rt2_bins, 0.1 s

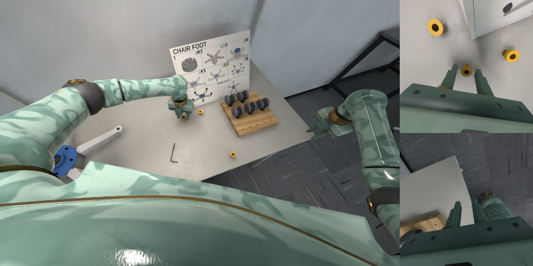R 474 -427 92, 0 0 -100, -91 -42 0, 24. L 493 174 33, 0 0 -100, -1 -100 0, 40. Base. Camera 114 12 617, 45 9 -89, 19 -98 0

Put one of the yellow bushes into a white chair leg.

0 128 128 128 128 128 128 199 128 128 128 128 128 128 254 128 128 128
